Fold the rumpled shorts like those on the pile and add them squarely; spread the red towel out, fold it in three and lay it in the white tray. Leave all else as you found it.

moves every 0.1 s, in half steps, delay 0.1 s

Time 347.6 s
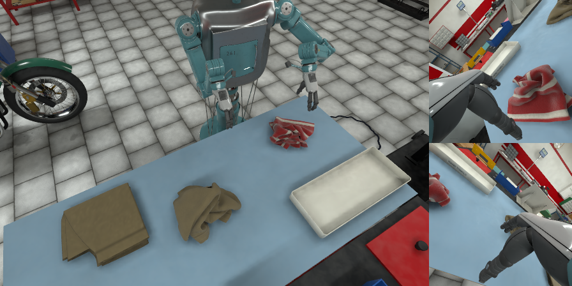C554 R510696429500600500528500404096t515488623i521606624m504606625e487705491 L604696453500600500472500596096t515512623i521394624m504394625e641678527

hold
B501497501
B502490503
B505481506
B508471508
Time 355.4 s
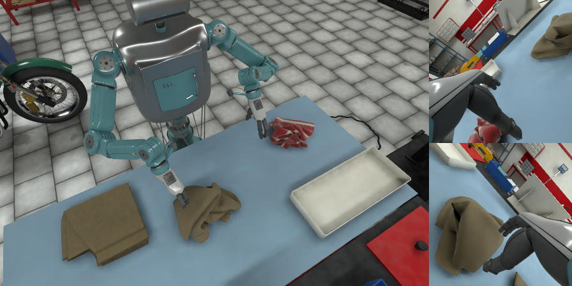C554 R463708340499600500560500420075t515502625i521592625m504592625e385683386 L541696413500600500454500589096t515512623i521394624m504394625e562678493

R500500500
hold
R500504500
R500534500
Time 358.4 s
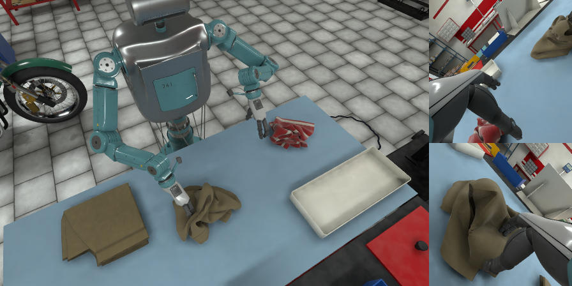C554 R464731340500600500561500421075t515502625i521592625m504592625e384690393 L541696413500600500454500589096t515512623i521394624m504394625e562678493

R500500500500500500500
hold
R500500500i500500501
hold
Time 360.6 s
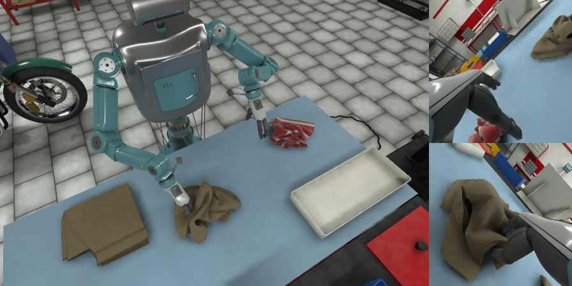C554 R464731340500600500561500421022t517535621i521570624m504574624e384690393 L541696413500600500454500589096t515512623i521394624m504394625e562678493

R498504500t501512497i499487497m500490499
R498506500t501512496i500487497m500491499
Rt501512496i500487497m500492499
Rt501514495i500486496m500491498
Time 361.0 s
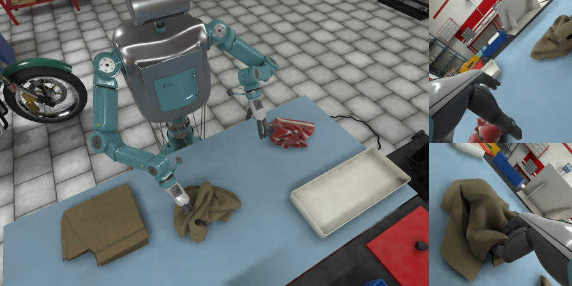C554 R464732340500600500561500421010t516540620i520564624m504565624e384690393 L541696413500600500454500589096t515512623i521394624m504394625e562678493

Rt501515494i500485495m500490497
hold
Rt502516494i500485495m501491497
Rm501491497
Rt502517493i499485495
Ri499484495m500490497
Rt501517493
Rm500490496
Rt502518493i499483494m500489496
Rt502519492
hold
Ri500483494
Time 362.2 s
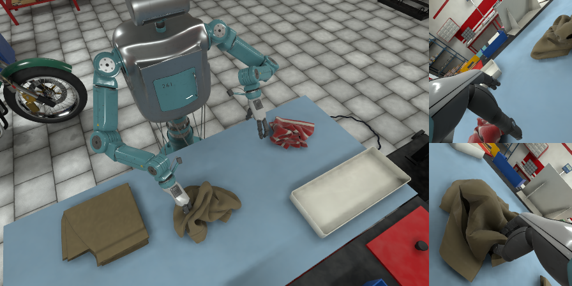C554 R464731340500600499561499421007t516540622i520561625m504562626e384690393 L541696413500600500454500589096t515512623i521394624m504394625e562678493

R498506502t502520492
Rm501489496
hold
Ri500482493m501488495
Rt502521491
hold
hold
hold
hold
hold
hold
hold
R500506504
hold
hold
R500508502
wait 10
R502484502500500500500
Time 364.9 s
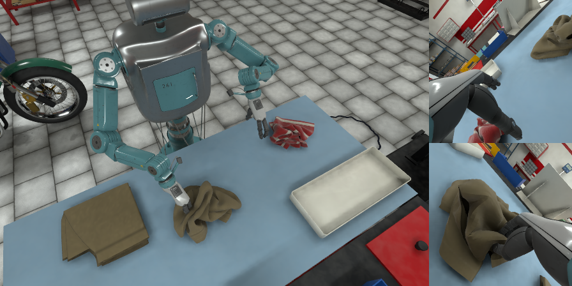C554 R464731340500600499561499421006t517540622i522561625m505562626e384690393 L541696413500600500454500589096t515512623i521394624m504394625e562678493

R502466504498500498500
R506444506494500496500
R508426506494500494500i498482493
R512410507492500494500
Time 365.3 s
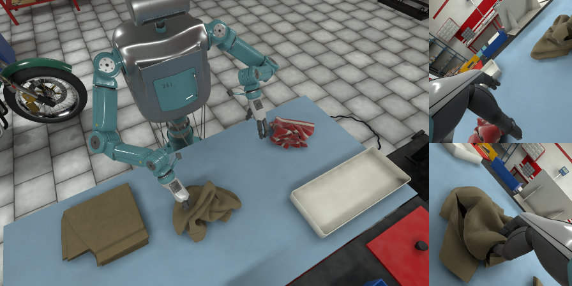C554 R465720341503600497561495421005t517540622i521560625m505561626e383688391 L541696413500600500454500589096t515512623i521394624m504394625e562678493

R513404509492500494500m500489495
R515402511490500493500m500489495
R515400511490500493500
R517402511490498493500t502522490m500489495
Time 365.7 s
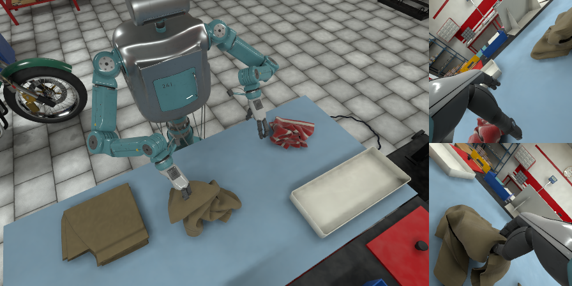C554 R468700343508599490560487421005t516540622i520560625m504560626e386684387 L541696413500600500454500589096t515512623i521394624m504394625e562678493

R517402513491498491500
R519404515489496489500
R521406519487494487500e515472479
R523406523485492485500
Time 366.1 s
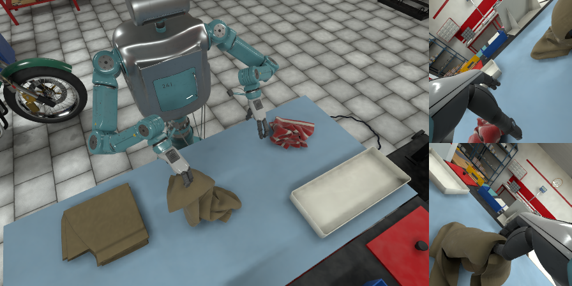C554 R472679346516597482561476425005t516540622i520560625m504560626e390679383 L541696413500600500454500589096t515512623i521394624m504394625e562678493

R524406526485490485500
R526408528485490485500
R526408528485492485500
R526408528483492485500
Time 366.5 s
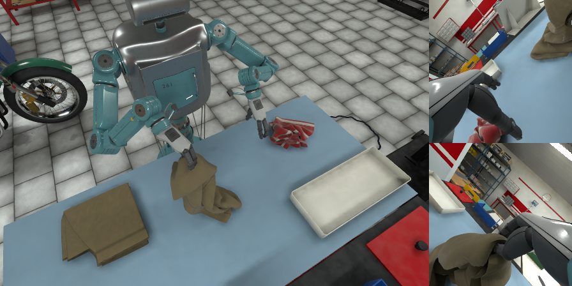C554 R477662350526593474563463431005t516540622i520560625m504560626e393675380 L541696413500600500454500589096t515512623i521394624m504394625e562678493

R526408528483492485500
R524408528485492485500
R524406528485492485500
R522406525483492485500
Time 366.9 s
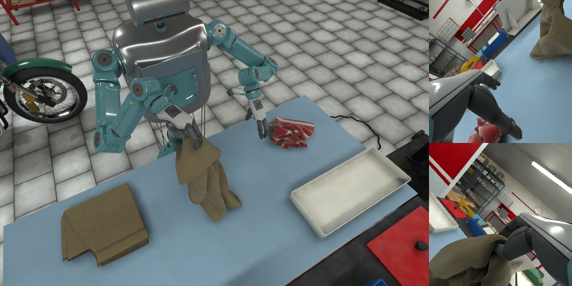C554 R484640357538585464561447441005t516540622i520560625m504560626e403666376 L541696413500600500454500589096t515512623i521394624m504394625e562678493

R519406521483492483500
R517406519485492481500i500482493m501489495
R517406519485494481500
R517406519483494481500
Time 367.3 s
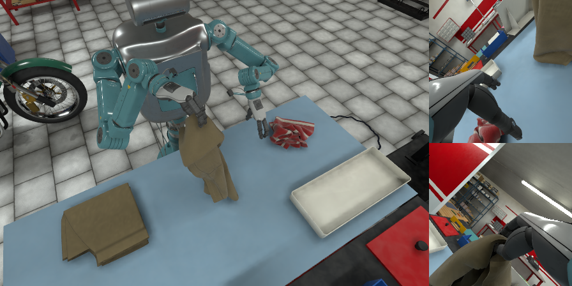C554 R488622360549576458557435450005t516540622i520560625m504560626e408659375 L541696413500600500454500589096t515512623i521394624m504394625e562678493

R517406519483494481500
R513412517485494481500e518460497
R511422513487494483500e514464497
R509436511489496487500e512472499
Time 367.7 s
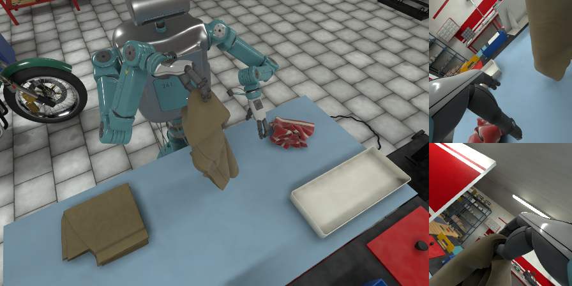C554 R492600364561563452549422461005t516540622i520560625m504560626e414648374 L541696413500600500454500589096t515512623i521394624m504394625e562678493

R507452508493498490500
R504472504494498494500
hold
hold
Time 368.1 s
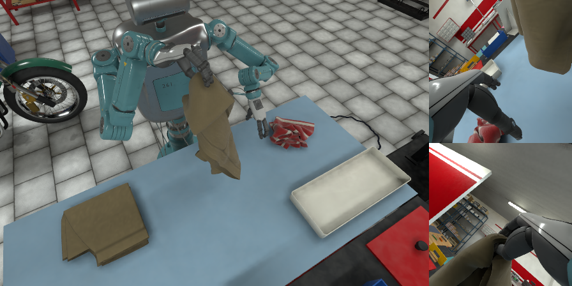C554 R493594365565558451546419465005t516540622i520560625m504559626e415645374 L541696413500600500454500589096t515512623i521394624m504394625e562678493

hold
R500500502500500498500
hold
hold
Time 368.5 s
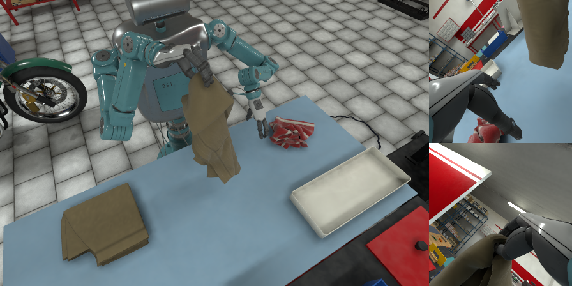C554 R493594365565558451546418465005t516540622i520559625m504559626e415646374 L541696413500600500454500589096t515512623i521394624m504394625e562678493

hold
hold
hold
hold
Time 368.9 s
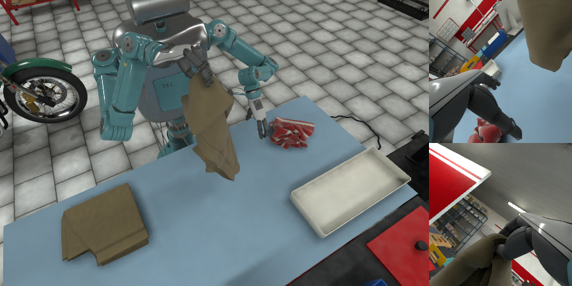C554 R493594365565558451546418465005t516540622i520560625m504559626e415646374 L541696413500600500454500589096t515512623i521394624m504394625e562678493

hold
hold
hold
hold
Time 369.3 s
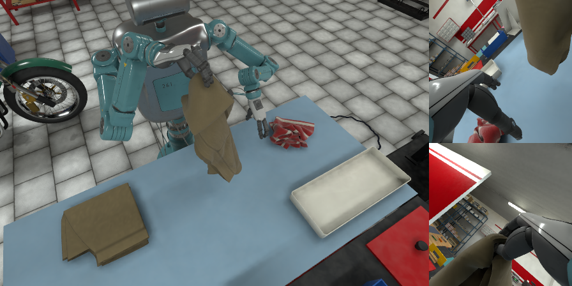C554 R493594365565558451546418465005t516540622i520559625m504559626e415646374 L541696413500600500454500589096t515512623i521394624m504394625e562678493

hold
hold
hold
hold
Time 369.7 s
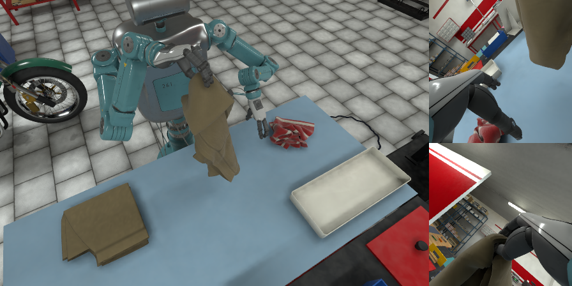C554 R493594365565558451546418465005t516540622i520559625m504559626e415646374 L541696413500600500454500589096t515512623i521394624m504394625e562678493

hold
hold
hold
hold
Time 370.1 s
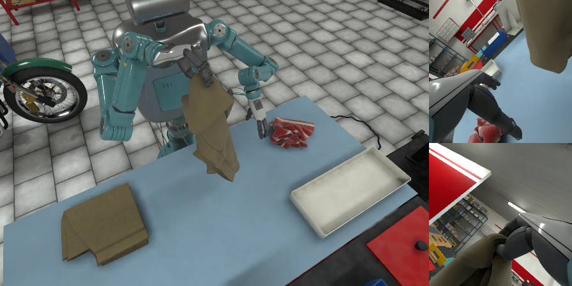C554 R493594365565558451546418465005t516540622i520560625m504559626e415646374 L541696413500600500454500589096t515512623i521394624m504394625e562678493

hold
hold
hold
hold
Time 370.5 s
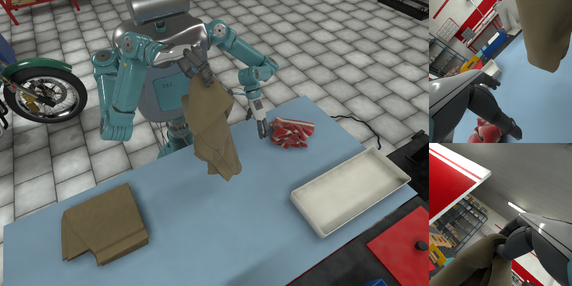C554 R493594365565558451546418465005t516540622i520559625m504559626e415646374 L541696413500600500454500589096t515512623i521394624m504394625e562678493

hold
hold
hold
hold
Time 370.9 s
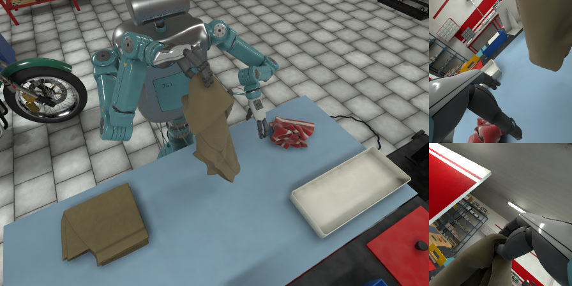C554 R493594365565558451546418465005t516540622i520559625m504559626e415646374 L541696413500600500454500589096t515512623i521394624m504394625e562678493

hold
hold
hold
hold
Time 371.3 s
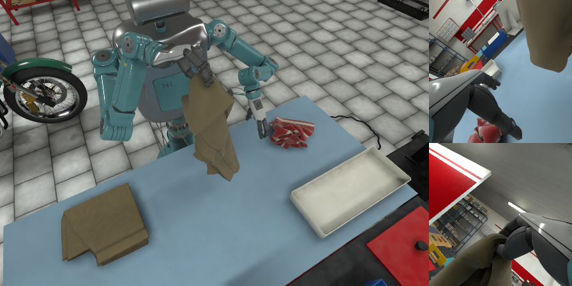C554 R493594365565558451546418465005t516540622i520559625m504559626e415646374 L541696413500600500454500589096t515512623i521394624m504394625e562678493

hold
hold
hold
hold
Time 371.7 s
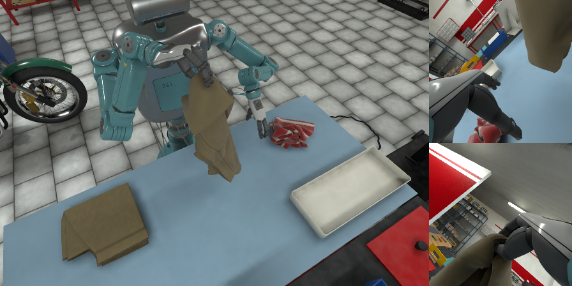C554 R493594365565558451546418465005t516540622i520559625m504559626e415646374 L541696413500600500454500589096t515512623i521394624m504394625e562678493

hold
hold
hold
hold
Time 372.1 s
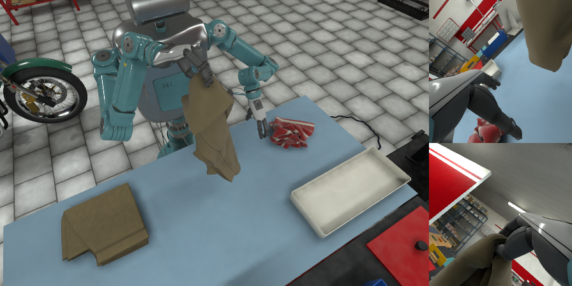C554 R493594365565558451546418465005t516540622i520559625m504559626e415646374 L541696413500600500454500589096t515512623i521394624m504394625e562678493

hold
hold
hold
hold
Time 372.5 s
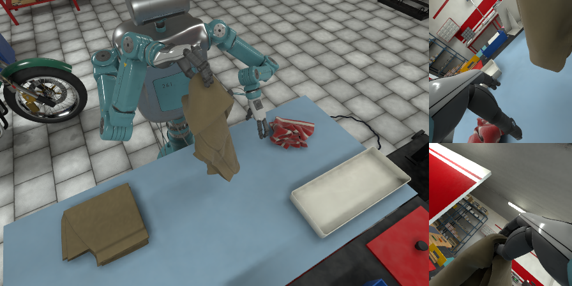C554 R493594365565558451546418465005t516540622i520559625m504559626e415646374 L541696413500600500454500589096t515512623i521394624m504394625e562678493

hold
hold
hold
hold
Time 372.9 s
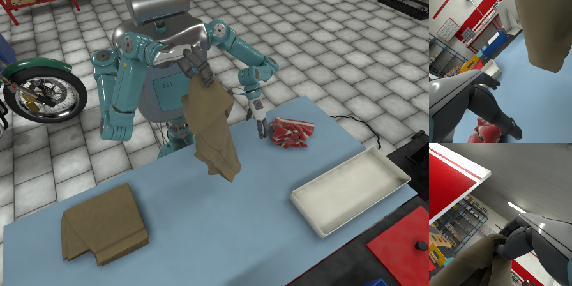C554 R493594365565558451546418465005t516540622i520559625m504559626e415646374 L541696413500600500454500589096t515512623i521394624m504394625e562678493

hold
hold
hold
hold
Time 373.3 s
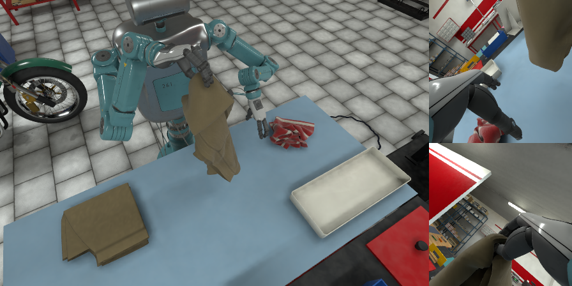C554 R493594365565558451546418465005t516540622i520559625m504559626e415646374 L541696413500600500454500589096t515512623i521394624m504394625e562678493

hold
hold
hold
hold
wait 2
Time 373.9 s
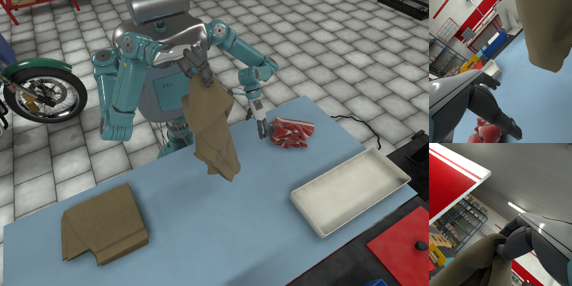C554 R493594365565558451546418465005t516540622i520560625m504559626e415646374 L541696413500600500454500589096t515512623i521394624m504394625e562678493

hold
hold
hold
hold
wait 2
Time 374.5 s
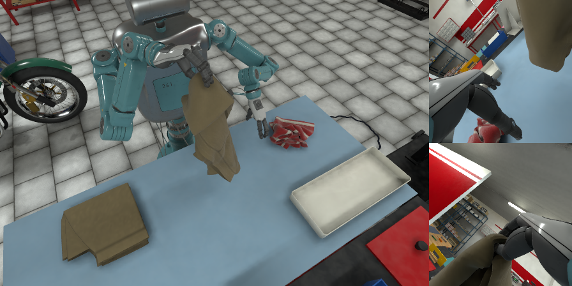C554 R493594365565558451546418465005t516540622i520559625m504559626e415646374 L541696413500600500454500589096t515512623i521394624m504394625e562678493

hold
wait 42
R490498493500502500500 L502498502
R481498485 L506496504500502500500
R473500478500502500500 L507494508
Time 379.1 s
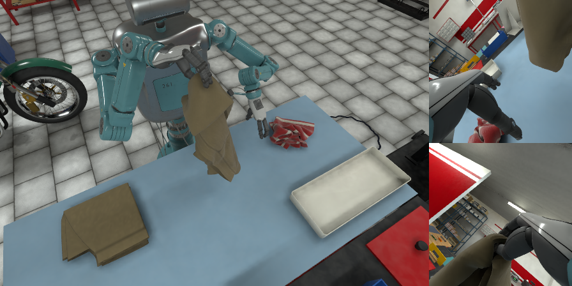C554 R491594363564558450546419464005t516540622i520560625m504559626e414646374 L541695413500600500454500589096t515512623i521394624m504394625e563678493

R468504472500504498500 L509494511500504500500
R464506468 L511494511500504500500
R460506465498504500500 L515492513500504500500
R460508465498504500500 L515492515500504500500
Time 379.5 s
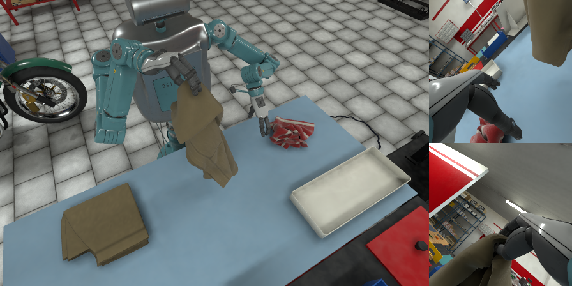C554 R485595358564558449545418464005t516540622i520560625m504559626e409648373 L543694415500600500456500590096t515512623i521394624m504394625e564676496

R462508468500504500500 L515490515500504500500
R464512468500504500500 L517490515500504500500
R462512468500506500500 L517492517500504500500
R464514470 L517492519500504500500
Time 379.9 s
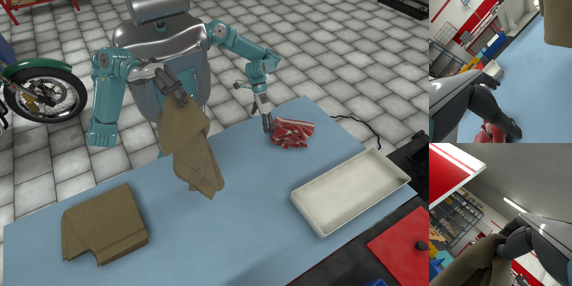C554 R477597350562558447544418462005t516540622i520559625m504560626e402652372 L547692418500600500459500591096t515512623i521394624m504394625e566673501

R466514470500504498500 L519490519500504500500
R466516470500504500500 L519490519500504500500
R468518470500504502500 L521490519500504500500
R466524468502504502500 L521488521500506500500
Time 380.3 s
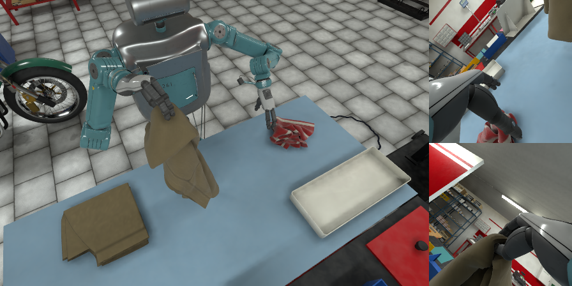C554 R469601344560558445543418461005t516540622i520559625m504560626e395655373 L551690422500600500462500592096t515512623i521394624m504394625e567669507

R464528466504504502500 L523488523500506500500
R464532466504502502500 L524488526500504500500
R466536468504502504500 L526490528500504500500
R470540472504502504500 L526490528502506500500
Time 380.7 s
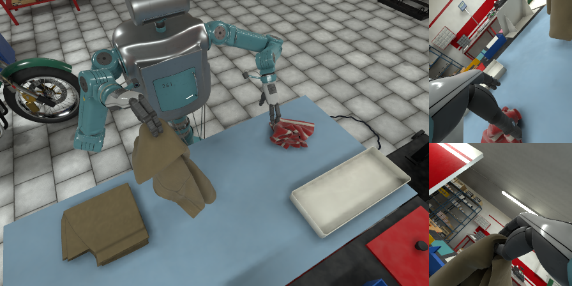C554 R462607336558560445544420458005t515540622i520559625m504560626e387660374 L556688428500600500465500594096t515512623i521394624m504394625e569663516

R475540476504502504500t503523490 L524490526502506500500
R481538483 L523490523500504500500
R489538489504502502500 L519492521500504500500
R500538498504502504500 L517494517500504500500e498458528
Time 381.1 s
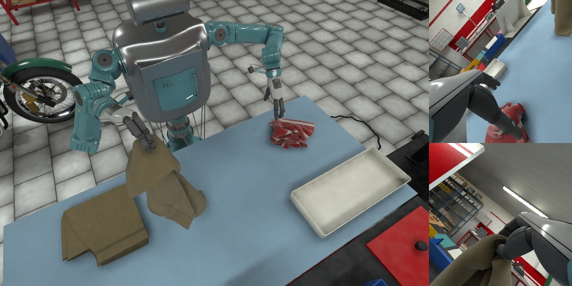C554 R457617332555564446546423455005t515540623i520559625m504560626e380666377 L561685433500600500469500595096t515512623i521394624m504394625e570650527

R508536504504502504500 L515494513500504500500e497476520
R517534509504500504500m501488495 L513494511500504500500e495496514
R525536512504500504500 L511496511500504500500e493512510
R531536516504500504500 L511496511500504500500e493520510
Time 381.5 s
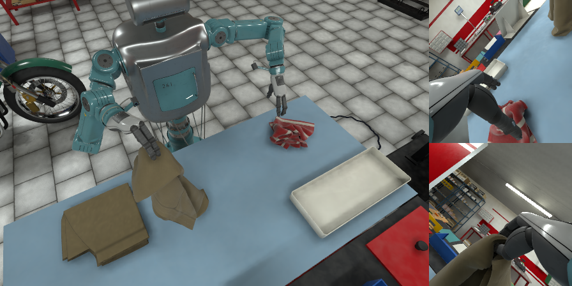C554 R460625333553567448548426453005t516540623i520559625m505559626e381669379 L564684436500600500472500596096t515512623i521394624m504394625e569649530

R535536518504500504500i500482493 L513498511500504500500e493520512
R539534520504500504500 L511498511500504500500
R543534523506500504500 L511496511500504500500
R543536523506500504500t503524489i501482492 L509496511
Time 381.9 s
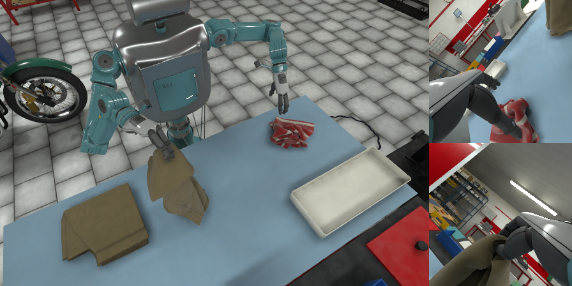C554 R468633337550571450550429450005t516539623i519559625m505559626e386673380 L566684438500600500475500597096t515512623i521394624m504394625e567653532

R543536523504500504500 L511498511500504500500
R543536523504500504500 L509498509
R541534523504500504500 L509496509500504500500
R539534520504498504500 L509496509
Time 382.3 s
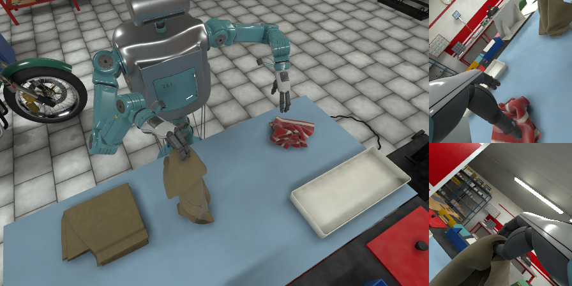C554 R477641342548574452552432448005t517539623i522558625m505559626e392676381 L569683440500600500478500597096t515512623i521394624m504394625e566657533

R537534518504498502500 L511496509500504500500
R535534516504498502500 L511496511
R535534518 L511496511500504500500
R535534518502498504500 L509498509
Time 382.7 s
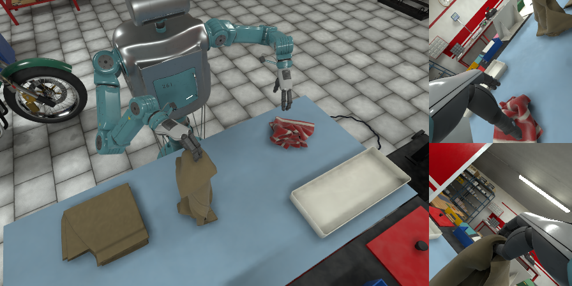C554 R485649346547576455554435447005t517539623i522558625m505559626e397680384 L571682442500600500480500598096t515512623i521394624m504394625e565659533

R535532518504498504500t502525489 L509498509500504500500
R535532518504498504500 L511496511
R535532518 L511496511502504500500
R537532518504498502500 L509496509
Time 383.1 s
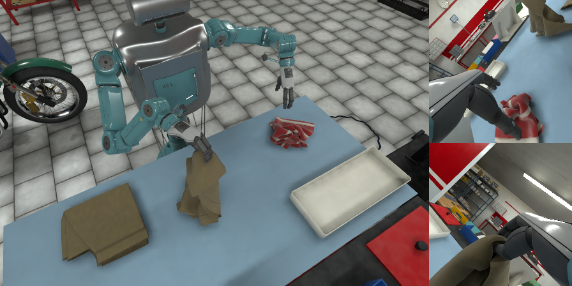C554 R491655349545578457557437447005t517539623i522558625m505559626e401682385 L573682444500600500482500598096t515512623i521394624m504394625e564661534

R537532518504498502500 L509496509500502500500
R535532518504500504500 L509498509500504500500
R535532520 L511498509
R533528518502498502500e517504509 L509496509500502500500
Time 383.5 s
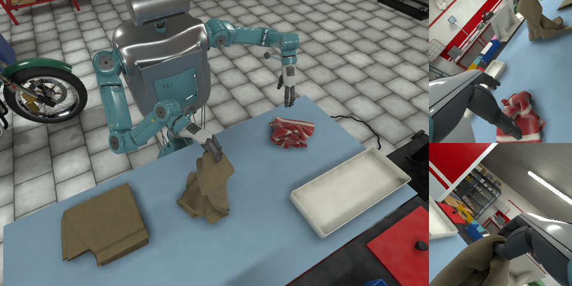C554 R500663354543580459559440445005t517539623i522558625m505559626e408685389 L575681446500600500485500599096t515512623i521394624m504394625e563662534

R531524516502498502500e516500505 L507496508500502500500
R523518511502498502500e512496501 L506498506500502500500
R517514509e508496499 L506500504500502500500
R510508505e502496498
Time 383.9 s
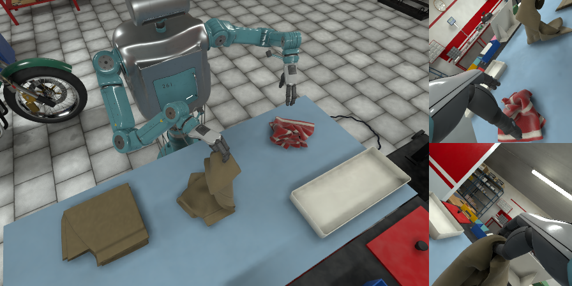C554 R505667356542582461560442445005t517539623i522558625m505559626e410685390 L577680447500600500486500599096t515512623i521394624m504394625e563662535

R504502502500500500500
hold
L500500500
hold
